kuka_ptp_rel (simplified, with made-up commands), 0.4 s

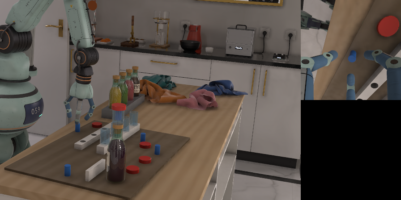R joints 10 29 130 1 24 -4, 326 -63 68, -13 2 -99, 98 -13 -13, 61, tips 0 -38 147, 33 19 146, -33 19 146. Torso joints 319. Base. Camera 1070 -1643 604, -26 93 -25, 96 29 6

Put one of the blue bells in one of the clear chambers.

PTP_REL {A1 0.11, A2 1.04, A3 -0.22, A4 0.00, A5 -0.81, A6 -0.11}
GRIP(39.7)
SET_thumb({thumb_x 0.0, thumb_y 11.8, thumb_z 0.0})
SET_index({index_x -9.9, index_y -5.8, index_z 0.0})
SET_middle({middle_x 10.1, middle_y -6.0, middle_z 0.1})
